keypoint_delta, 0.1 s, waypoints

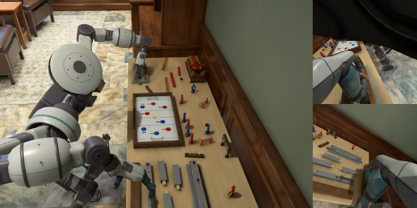R -73 896 585, 0 100 0, 99 0 -16, 119, tips 21 -14 152, 30 130 154, 6 130 155. L -140 1083 1717, -28 96 -7, -12 3 99, 4, tips 24 -39 133, 27 -72 136, 8 -56 79. Base. Camera 1127, 1 63 78, 100 -2 0

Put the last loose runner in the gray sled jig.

R500500500 L498499499509503498508504507t501491497i502508496m500500500 B500500500
